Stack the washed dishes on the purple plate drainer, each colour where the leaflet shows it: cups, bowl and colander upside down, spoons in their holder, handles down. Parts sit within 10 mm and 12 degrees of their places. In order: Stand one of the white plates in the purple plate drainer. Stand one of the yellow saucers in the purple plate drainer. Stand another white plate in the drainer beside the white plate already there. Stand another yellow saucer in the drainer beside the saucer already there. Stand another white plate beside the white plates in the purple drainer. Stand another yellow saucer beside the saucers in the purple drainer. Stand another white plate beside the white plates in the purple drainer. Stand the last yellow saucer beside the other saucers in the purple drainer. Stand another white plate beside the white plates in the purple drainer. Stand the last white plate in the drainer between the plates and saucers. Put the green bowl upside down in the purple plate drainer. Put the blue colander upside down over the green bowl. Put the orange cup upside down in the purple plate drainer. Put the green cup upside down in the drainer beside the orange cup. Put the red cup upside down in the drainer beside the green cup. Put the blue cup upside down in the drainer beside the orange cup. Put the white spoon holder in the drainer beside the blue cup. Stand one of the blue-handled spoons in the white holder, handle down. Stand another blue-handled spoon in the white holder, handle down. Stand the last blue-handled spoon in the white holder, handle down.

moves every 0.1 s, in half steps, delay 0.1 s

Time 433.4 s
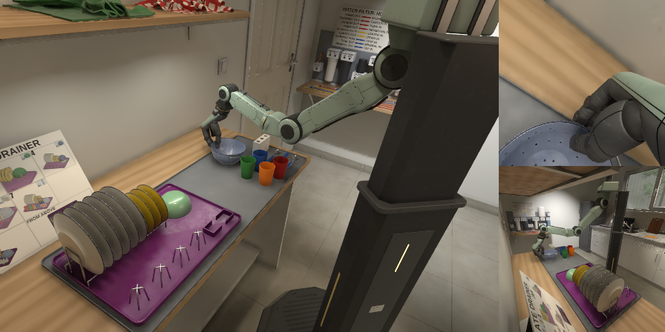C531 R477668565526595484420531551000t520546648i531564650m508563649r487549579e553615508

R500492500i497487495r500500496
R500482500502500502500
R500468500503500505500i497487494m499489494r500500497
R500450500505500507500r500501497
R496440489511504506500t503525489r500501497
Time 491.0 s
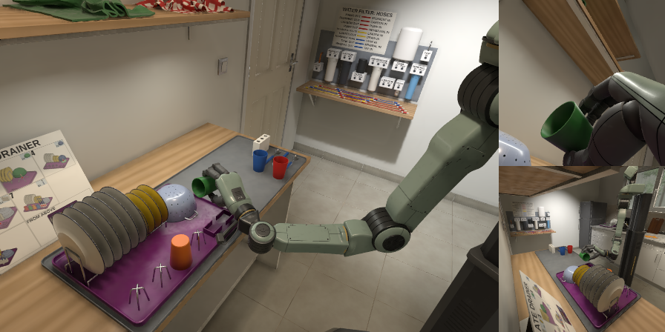C531 R481644450447540575476408532050t520520648i531591650m508589650r486551568e608639405

R451480390553468460500
R451482390554468464500
R453486390556470464500
R455492391556470466500
R457498391557468469500
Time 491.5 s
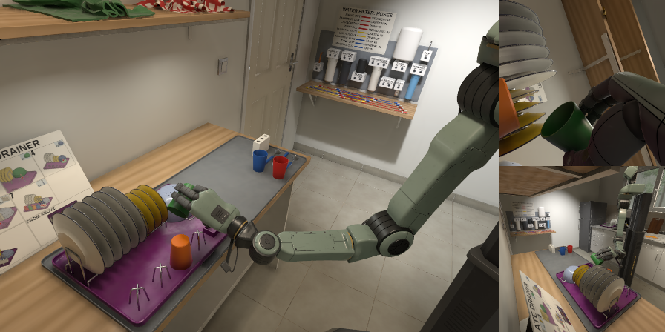C531 R467638420439524576440424475050t520520648i531591650m508589650r486551568e607639401

R462510396559468471500
R468524404559468471500
R476536418559470473500
R487550434556474477500
R495554452547478481500
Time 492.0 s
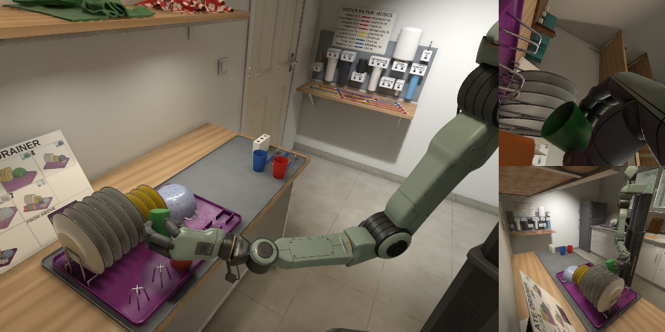C531 R457641392424502564438471427050t520520648i531591650m508589650r486551568e604638399

R502544472534484484500
R502530488520492490500
R501514496
hold
R500502500
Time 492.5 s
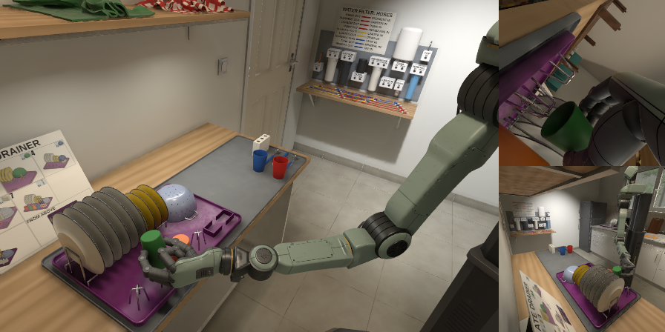C531 R456650385417495555445500417050t520520648i531591650m508589650r486551568e604638398

R500502500500498500500
hold
hold
hold
R500506502
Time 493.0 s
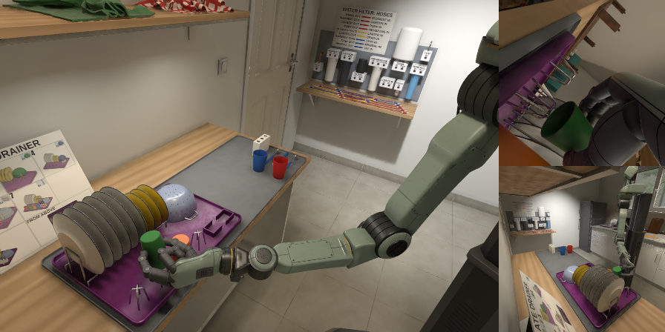C531 R456650385416495554446500416050t520520648i531591650m508589650r486551568e604638399

R502516502
R502528502500502500500
R502538502
R500542500
R500542500
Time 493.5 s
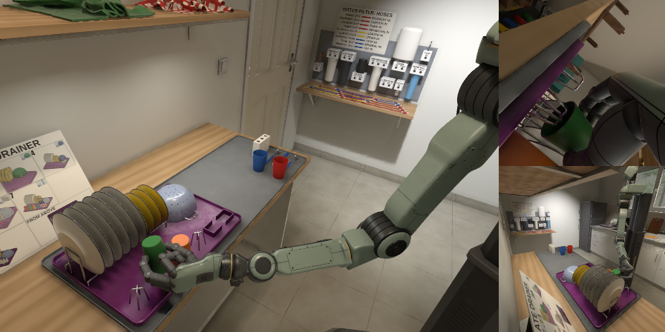C531 R457657385417495555445500417050t520520648i531591650m508589650r486551568e603638398

R500536500
R500526500
R500514500
R500506500
R502502500
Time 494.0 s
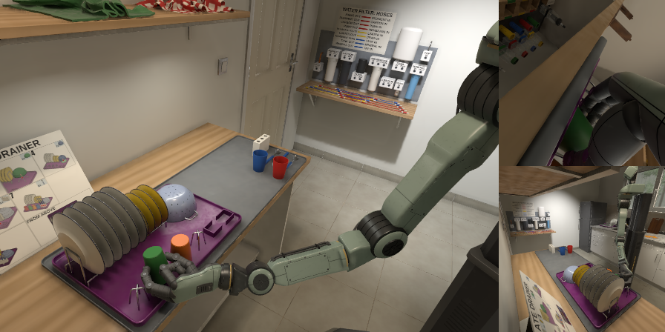C531 R456665385417495555445500417050t520521648i531591650m508589650r486551568e601637398

hold
R500500500
hold
R500500500t501510499i500495499m500495498
Rt500503500i500498500m500498500
Rt500499500i500501500m500501500
hold
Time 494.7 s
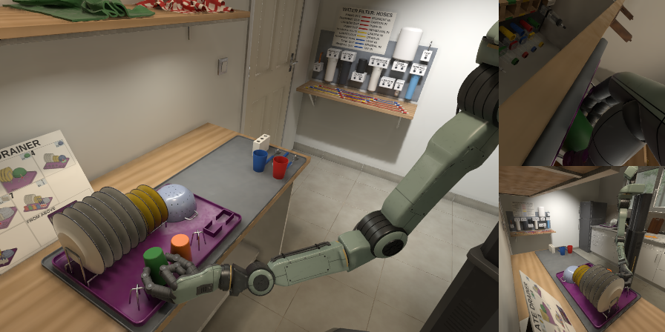C531 R457666385417495555445500417051t520520648i531591650m508589650r486551568e601637398

Rt500499500i500501500m500501500
Ri500501500m500501500
Rt500498500i500502500m500502500
hold
hold
R505500497
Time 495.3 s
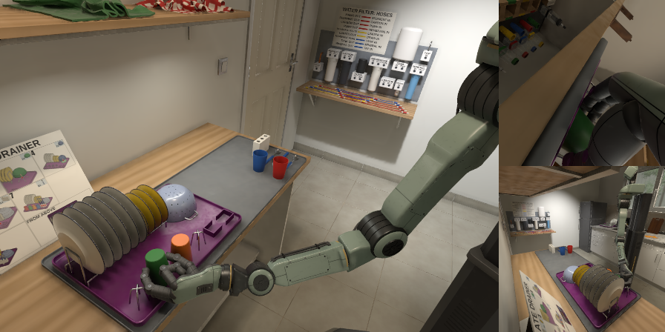C531 R457665385417495555445500417056t520518649i531594650m508592650r486551568e601637398

R511498494
R521496488t500501500m500502500r500499504
R528494481r500498507
R537488477498500502500r500497508
R547484479495500503500r500499506
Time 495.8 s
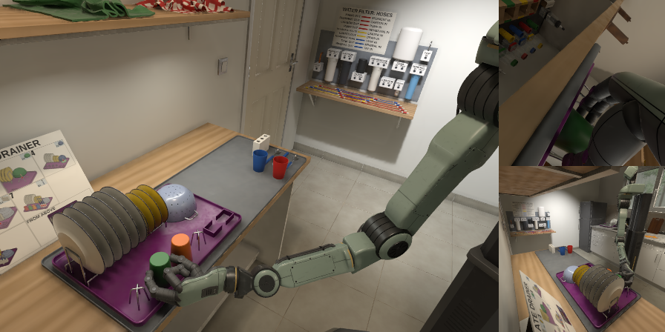C531 R461665382417495555445500417057t520518648i531594650m509593650r486550572e605638398

R558480497485506503500r500500505
R567478522472512507500
R572482555457520512500
R573486582444526515500
R570490598439530520500
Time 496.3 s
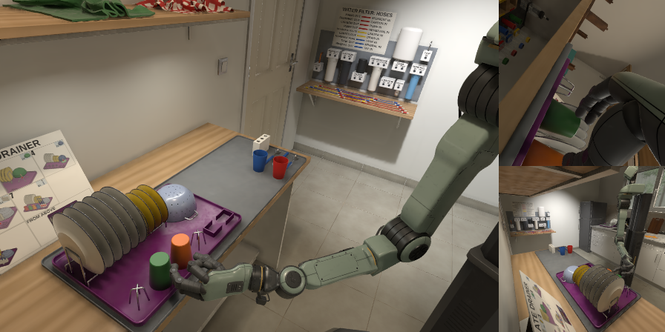C531 R478660386422504562439479424057t520518648i531594650m509594650r486549579e622642401

R566494607436532524500
R565496611435534528500
R563496611437534530500
R563496611438534534500
R565498611439536537500
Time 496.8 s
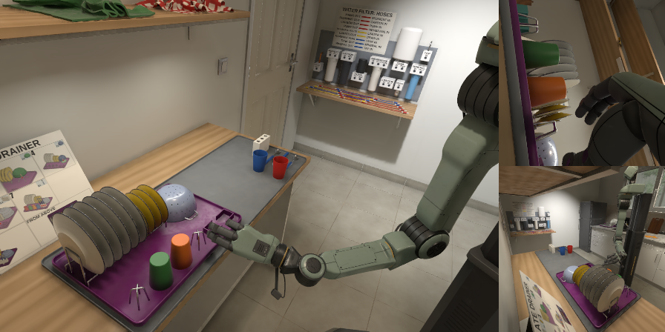C531 R497660415437531571434431472057t520518648i531594650m509594650r486549579e637644407

R564500609443538539500
R564500609446540544500
R564500607450540547500
R564502605451540549500
R564504605455542552500
